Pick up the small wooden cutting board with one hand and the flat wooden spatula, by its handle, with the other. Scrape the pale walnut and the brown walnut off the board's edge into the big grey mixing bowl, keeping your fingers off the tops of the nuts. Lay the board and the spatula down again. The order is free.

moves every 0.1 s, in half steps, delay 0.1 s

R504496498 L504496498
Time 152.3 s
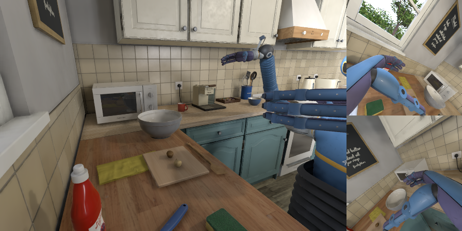C517 R589495511430532436432496573116t515473639i523611642m506611642r489611637e703573581 L558516326467515593594507533116t515527639i523389642m506389642r489389637e658601226

R506490499e517488497 L506488499
R507474500e543462491 L507472500e504476501
R509456501499500502500e557438489 L509454501499500502500e506458502
R509448501e554426489 L507446500e507452505
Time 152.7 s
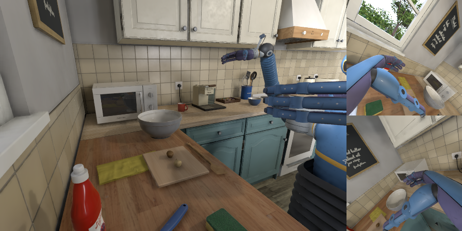C517 R590492511430532436432497573116t515473639i523611642m506611642r489611637e706569580 L559513326467515593594507533116t515527639i523389642m506389642r489389637e658599226

R504450498e545426492 L501452498e509452504
R498460496e537432492 L497464498e512460504
R495476497e533448491 L496482495e513476502
R498490496e525470493 L498496496501500498500e509494501
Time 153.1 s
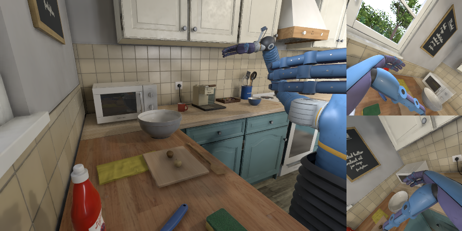C517 R590483511430531436432497573116t515473639i523611642m506611642r489611637e716554578 L559503326467515593594507533116t515527639i523389642m506389642r489389637e660588226

R502498497501500498500
hold
hold
hold
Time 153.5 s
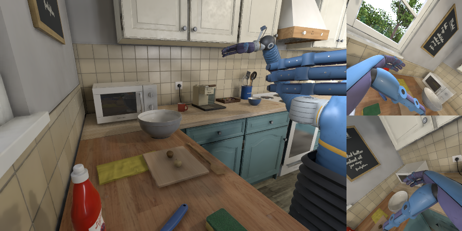C517 R589483510430532436432497573116t515473639i523611642m506611642r489611637e719550577 L558504326467515593594506533116t515527639i523389642m506389642r489389637e661587226

hold
Le519478487
Le534454475
Le546442469
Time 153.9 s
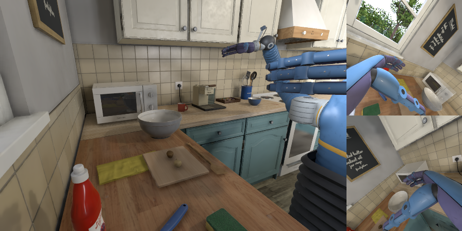C517 R589483510430532436432497573116t515473639i523611642m506611642r489611637e719550577 L558504326467515593594507533116t515527639i523389642m506389642r489389637e662585226

R503496500 Le548440470
Le544440475
Le542442478
L503496500e536442484
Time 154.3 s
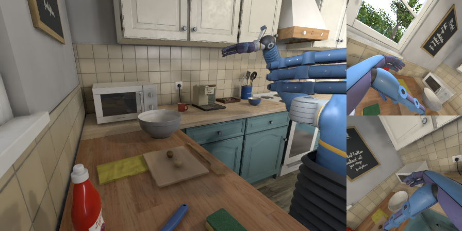C517 R589483510430532436432497573116t515473639i523611642m506611642r489611637e719550577 L558504326467515593594506532116t515527639i523389642m506389642r489389637e671573219

Le539444483
Le536444486
Le535446488
Le530450492
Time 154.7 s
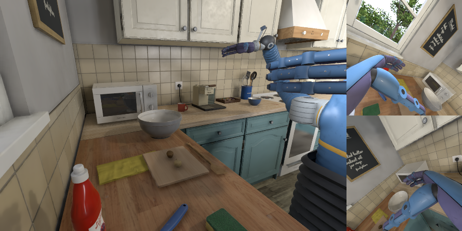C517 R589483510430532436432497573116t515473639i523611642m506611642r489611637e719550577 L558504326467515593594506533116t515527639i523389642m506389642r489389637e678561216

Le521466495
hold
hold
hold
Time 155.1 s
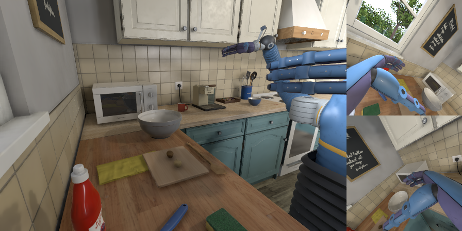C517 R589483510430532436432497573116t515473639i523611642m506611642r489611637e719550577 L558504326467515593594506533116t515527639i523389642m506389642r489389637e683553215

hold
Lr500501500
Lr499518501
Lr499557486
Li501500500r501575450
Lr503552440
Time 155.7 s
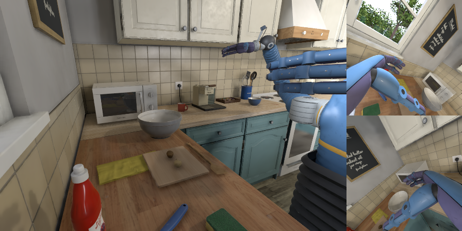C517 R589483510430532436432497573116t515473639i523611642m506611642r489611637e719550577 L558504326467515593594506533116t515527639i523389642m506389642r488433630e683553215

L504496498r502519457
hold
Lr500500492
R504498498t500501501i500499500m500499500r500499500 L502498501t500499501i500501500m500501500
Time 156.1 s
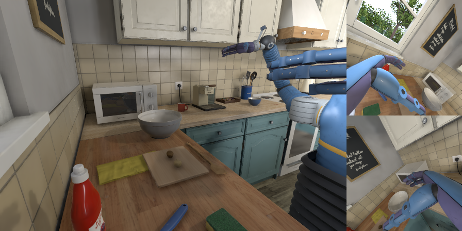C517 R589483510430532436432497573116t515473639i523611642m506611642r489611637e719550577 L558504326467515593594506533116t515527639i524389642m506389642r491469576e683553215

R499502494503498500500t500504502i500495500m500495500r500495500e488508506 L501502506498500503500t500496502i500505500m500505500
R495510489507496500500t500507502i500492500m500492500r500492500e466520513 L499508512495502504500t500493502i500508500m500508500
R483524479511492498500t500509502i500490500m500490500r500490500e441528522 L496520524487506505500t500490502i500510500m500510500
R474538467517486497500t500511501i500490500m500490500r500490500e443520519 L492532536479508510500t500489501i500510500m500510500
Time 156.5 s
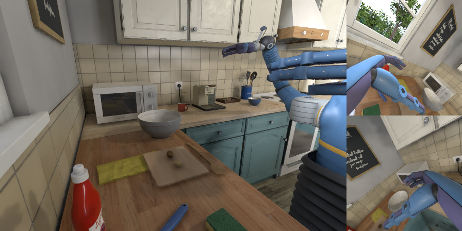C517 R589484509431534436431495572114t515476640i523605642m506606642r490606637e716551578 L558505327467516593594508532114t515524640i524395642m506394642r491468571e682554215

R464550458523482494500t500509503i500490500m500489500r500490500e452504516 L488542548474508513500t500491503i500510500m500511500
R461560451527480492500t500511500i500490500m500489500r500490500e452494513 L488552555471510514500t500489501i500510500m500511500
R460562445527478492500t500511500i500490500m500489500r500489500 L490552556468510514500t500489500i500510500m500511500
R459562444527478492500t500509498i500489500m500490500r500489500 L490552556468510514500t500491498i500511500m500510500e459496513
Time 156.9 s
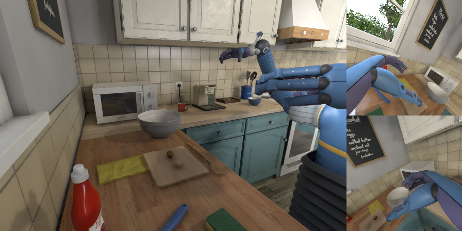C517 R582495501440547435422488562086t515491644i523592642m506592642r490593637e705553582 L556515336471530591595521523086t515509644i524408642m506408642r491468571e675555217

R459562444529478493500i500489500m500490500r500489500 L489552558468510514500t500498499i500511500m500510500
R459562444529478493500t500505498i500489500m500490500r500490500e454462507 L489552558468512514500t500495498i500511500m500510500
R459564444529478493500t500505499i500490500m500489500r500490500e451458504 L489554558468512514500t500494499i500510500m500511500
R460564443529478493500t500505501i500490500m500489500r500489500e435466506 L490552556467510516500t500493501i500510500m500511500
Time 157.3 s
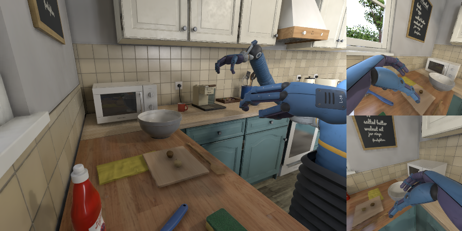C517 R573510490454563437413482545064t515499643i523578642m506578642r490579637e693548584 L553528349473548584593535509066t515503643i524422642m506422642r491468571e666554220

R458564441529478493500t500508501i500490500m500489500r500489500e415476506 L489554558468510514500t500492501i500510500m500511500
R457564443529478493500t500510501i500495500m500495500r500495500 L489552558468510514500t500490501i500505500m500505500
R457564443527478492500t500511501i500495500m500495500r500495500 L489554561468510514500t500489501i500504500m500503500
R458564441527478492500t500511501i500496500 L490554559470512515500t500489501
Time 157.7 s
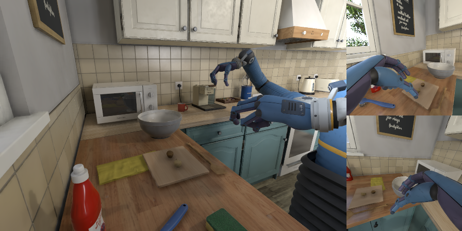C517 R563525479468578446406479526043t515507644i523566642m506565642r490566637e677542586 L550540360473563573589546493043t515493644i524434642m506435642r491468571e655554225

R458564441529478493500t500502500i500499500m500499500 L490554559468512514500t500498500i500503499m500503499r500500499
R459564440529478493500t500507501i499495499m500497499 L490554559468510514500t500488501i499507498m500507498r500500497e445486533
R459564440529478493500t499500500i500499500m500499500e366518482 L492552560467510516500t500499500i500499500m501500500r501500500e442488538
R459564440528478495500t500503500e360534473 L492554560468510514500t500497500i500500501m500499500e441494539
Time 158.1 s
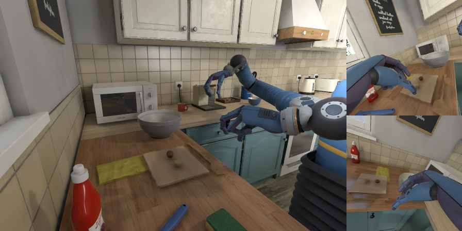C517 R554541468481589459402482507032t515516645i523562642m506563642r490563637e654540585 L547553373471575559582552475030t515483645i524438641m506438641r491468570e644552232

R459568440529478493500t500502499 L490558559468510514500t500502499i500496501m500496501e440500541
R459564440529478493500t500503500 L489552558470510515500e441492546
R459564440529478493500t500511501i499494498m500497499 L492554553474510513500i500499500
R461564441528478495500t500501500i500501500m501500500 L494556550478508511500
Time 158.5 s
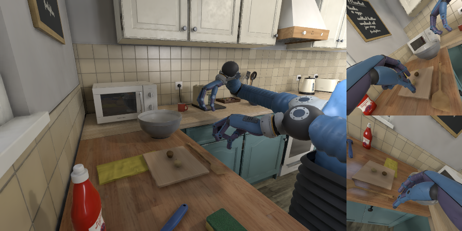C517 R545556457492597476401488487027t515520644i523562642m506562642r490563637e623548578 L545566385466584543573552457030t515481644i523436642m506436642r492468571e632551241

R461566441526480494500i500502500m500501500 L496560541481506509500
R464564443526482494500 L495560535485504507500
R468566448522484496500 L496556527492502504500
R472564456517486497500 L498550520
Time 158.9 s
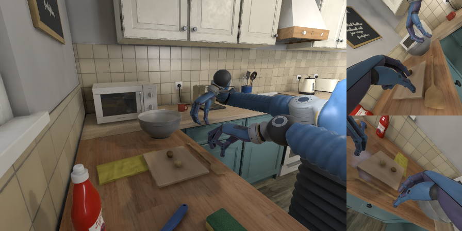C517 R537570446499600494404498471026t515521645i523562642m506562642r490563637e597562565 L543579393462586533567550446029t515480644i524436642m506436642r492468571e624554248

R476562464511490498500 L502532514
R480558469508494499500 L504520508
R487554476e482520480 L503508502
R491544481502498501500
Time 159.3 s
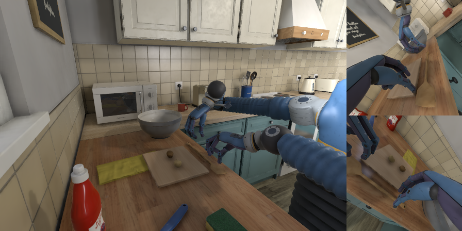C517 R531584439502600504407503464026t515521644i523562642m506562642r490563637e587571557 L542587397461586532567550445029t515480644i524436642m506436642r492468571e621561251

R495530489
R497516493 L503494500
hold
R502500497
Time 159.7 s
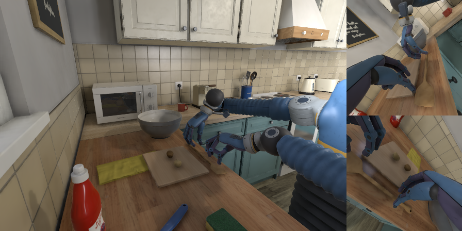C517 R529592436502600505407503463026t515521644i523562642m506562642r490563637e586573556 L542588397461586532567550445029t515480644i524436642m506436642r492468571e621561251

hold
hold
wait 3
R506492499 L504494498
L504492498
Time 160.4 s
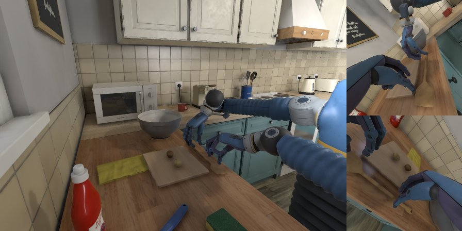C517 R529593436502600505407503463026t515521644i523562642m506562642r490563637e586573555 L542588397461586532567550445029t515480644i524436642m506436642r492468571e621561251

hold
L504496498
hold
hold
R498500499500498500500 L504504501
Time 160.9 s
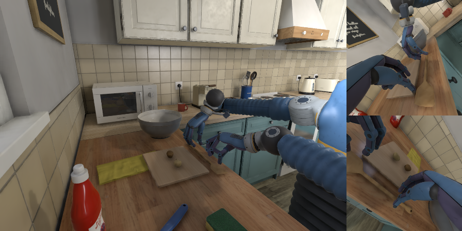C517 R529592436502600505407503463026t515521644i523562642m506562642r490563637e586573556 L542588397461586532567550445029t515480644i524436642m506436642r492468571e621561251

R496508499502496501500 L503514502
R496516499503494500500 L505526503498498499500
R498518499 L505534503
R498514499500498500500 L505532503500498500500
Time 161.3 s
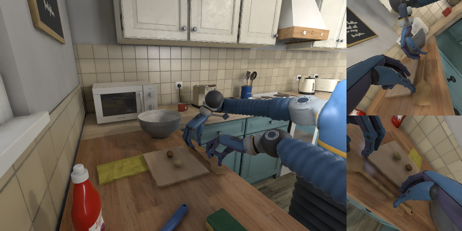C517 R528594436502600506408504461026t515521644i523562642m506562642r490563637e586573556 L543591397462587532567550445029t515480644i524436642m506436642r492468571e621564251

R501508498 L504528501
L503516500
L503510500
R503498500 L501510498t500503500
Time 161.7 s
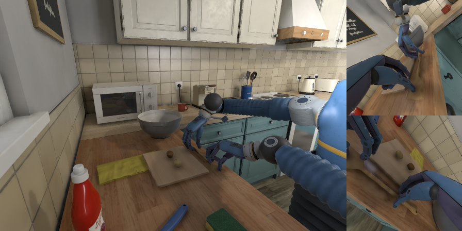C517 R528597436502600506408504460026t515521644i523562642m506562642r490563637e587574556 L543596397461587531568550446028t515478644i524436642m506436642r492468571e621569252

L500510500t500505500
hold
Lt500507500
Lt500507500
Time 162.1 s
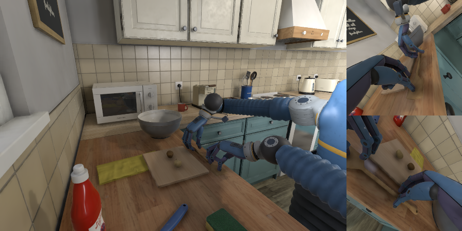C517 R528597436502600506408504460026t515521644i523562642m506562642r490563637e587574556 L543597397462587531568549446026t515477644i524436642m506436642r492468571e621568252

R503498500 Lt500508500
R503500500500498500500 Lt500509500
R506502499500496500500
R507506500500494500500 Lt500510499
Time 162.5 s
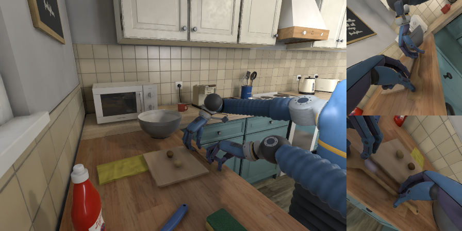C517 R528598436502600506409504459026t515521644i523562642m506562642r490563637e587574556 L543596397462587531568549446027t515478645i524436642m506436642r492468571e621568252

R507508500t500503500i500497500m500497500r500496500
R506504502t500505500i500496500m500495500r500495500 Lt500510499
R504500501t500505500i500496500m500495500r500495500 Lt500511499
Rt500505500i500501500m500501500r500495500
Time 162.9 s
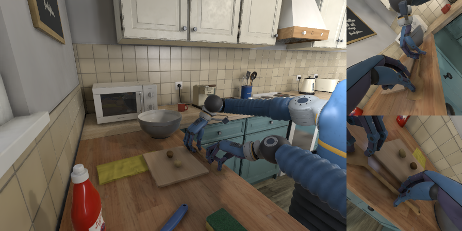C517 R529600437502600506410504457020t515524645i523559642m506559642r490559637e589574557 L543596398462587531568549446028t515479645i524436642m506436642r492468571e621568252

Rt500504500m500502500r500495500 Lt500512499
Rt500504499r500498500
Rt500504499r500501500 Lt499513499
Rt500504499
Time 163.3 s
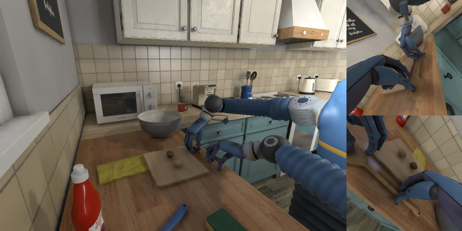C517 R529600437502600506410504457016t515529644i523561642m506560642r490555638e589574558 L543596398462587531568549446028t515479645i524436642m506436642r492468571e621568252

Rt500502500i500499500m500499500r500499499
Rt500508500i500496499m500497499 Lt499514498
Rt501514499i499493497m500496498
Rt501516499i499493498
Rt501516498i499493498m500495498r500497499 Lt499515498
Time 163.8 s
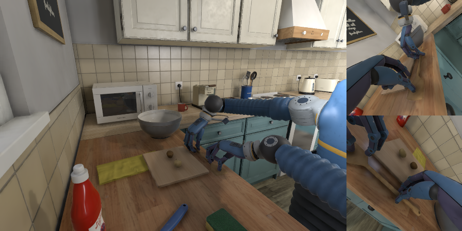C517 R529600437502600506410504457009t515534644i523558641m506558641r490557638e589574558 L543596398462587531568549446028t515479645i524436642m506436642r492468571e621568252

R501498498m500495499
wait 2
Lt499516497
R501498498
hold
R501496498 L502510497t499516497
R501494498 L502502494t499517497e501500498
R501488498 L501488491
R503474500 L499468484
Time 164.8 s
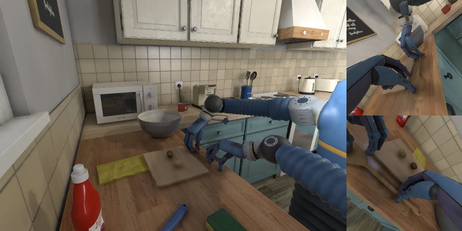C517 R529600436502600506410504457009t515534644i523558641m506558642r489557638e589574557 L543596397462587531568549446034t515485644i524436642m506436642r492468571e621567252

R503460500 L497446481t499508497
R500456497 L490436479t500496500
R495460497500498500500 L481442482499500502500t500492500
R482468495 L462454488t500493500
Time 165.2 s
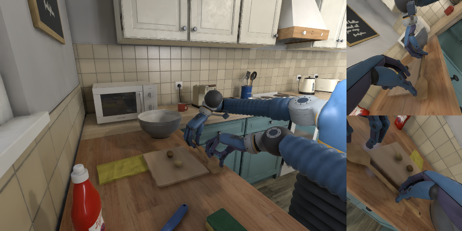C517 R528593436502600506410504457008t515535644i523559642m506558642r489556637e587573556 L541586393461587531568550446036t515487644i524436642m506436642r492468571e622560249

R471478492497498500500 L446466494t500496500
R458488490497496500500 L430480500
R449492489497496500500 L418488502
R446494487496496502500e480512479 L412494504
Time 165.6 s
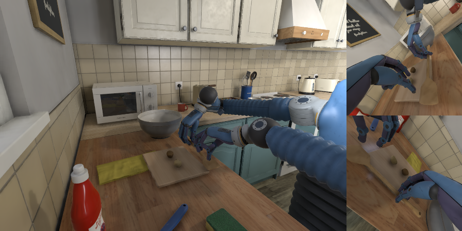C517 R521589435501600504411503455008t515535644i523559642m506558642r489556637e584574553 L528581393461587531568549446030t515481644i524436642m506436642r492468571e620553252

R446494487496496502500e480508479 L407494503
R446492487496496502500 L408494506
R447494485496496502500 L406498505
R452496488497496500500 L405498507e457482558
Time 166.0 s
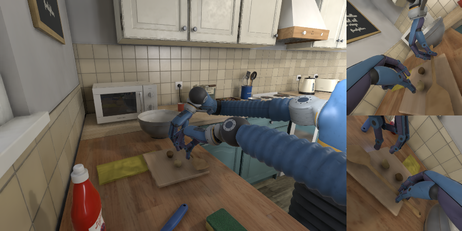C517 R508589433501600502412501452008t515535644i523559642m506558642r489556637e579576549 L508580395462587531568549445030t515481644i524436642m506436642r492468571e613548261

R461496490497496500500 L406496505e458480561
R473494493 L408494506e457482565
R483492496 L408494506e461482566
R495494497499500502500 L409496505e457492572
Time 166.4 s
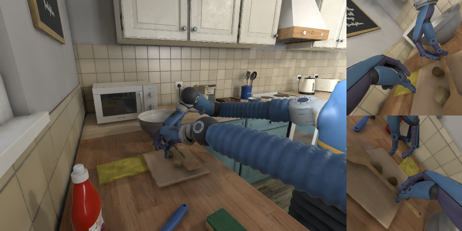C517 R500589431501600500413501450008t515535644i523559642m506558642r489556637e576578545 L487580397462587531568549445030t515481644i524436642m506436642r492468571e605544272

L414500504e462502569
L429514504
L444516503
L467526501
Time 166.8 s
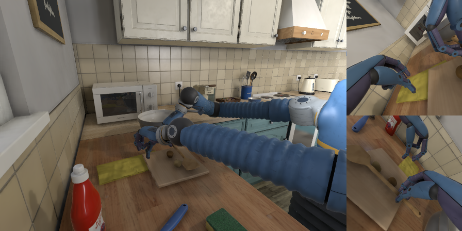C517 R500589431500600500413500450008t515535644i523559642m506558642r489556637e575578544 L470582398462587531568549445030t515481644i524436642m506436642r492468571e598542285

L486528500
L497520498
L501512498
L504506501
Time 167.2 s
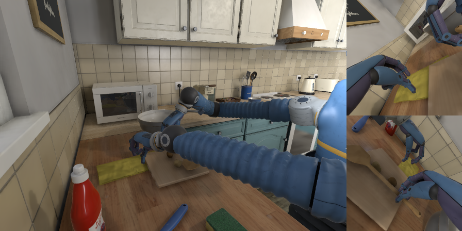C517 R500589431500600500413500450008t515535644i523559642m506558642r489556637e575578544 L466587398461587531568550446030t515481644i524436642m506436642r492468571e596547289

L504500501
hold
hold
R501500498t500514499i499492497m500495498 L506502499
R501504498502498501500 L509510501
